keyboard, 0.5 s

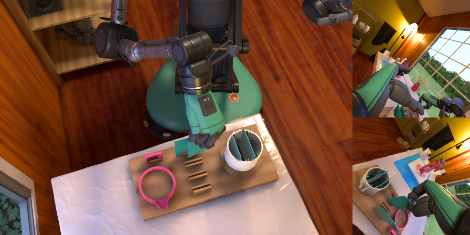R 34 759 317, -23 97 -12, 51 1 -86, 0, tips 15 39 124, 23 53 125, 6 51 126, -10 41 57, -22 41 51. L 303 574 443, -92 13 -36, -34 17 93, 96, tips 15 12 123, 21 -106 124, 4 -106 125, -13 -107 122, -28 -104 102. Camera 1716, -3 90 44, 100 3 0

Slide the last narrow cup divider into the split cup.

R> d49 r34 w7 q29 ring 0 1 -1
